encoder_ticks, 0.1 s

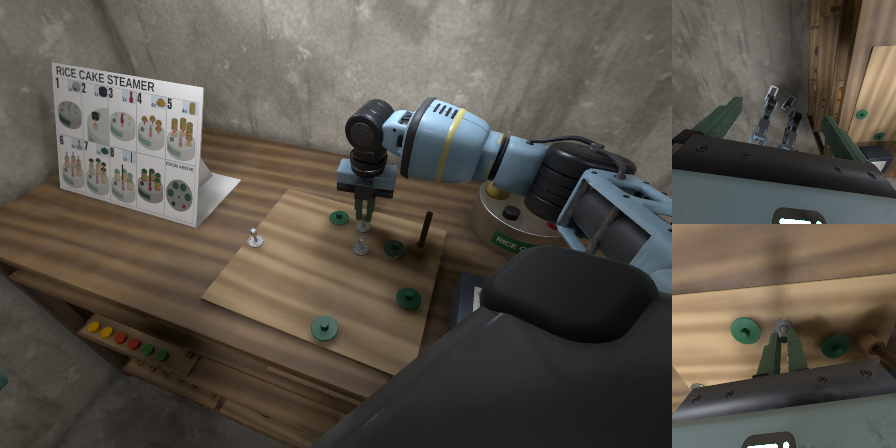R joints 87 53 -65 82 74 -90 75, 548 -399 52, 0 0 -100, -77 -64 0, 11. L joints 141 44 -93 123 114 -92 96, 376 163 291, 0 0 -100, 28 -96 0, 110. Torso joints 425. Base. Head -36 45. Camera 170 -48 536, 57 -42 -71, -59 -81 0
3037,2656,1313,2986,2885,1018,2907,11,3653,2544,991,3447,3351,997,3135,110,425,0,0,2048,1638,2561

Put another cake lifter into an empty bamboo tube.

3043,2661,1317,2993,2889,1008,2908,8,3653,2544,991,3447,3351,997,3136,110,425,0,0,2048,1638,2560
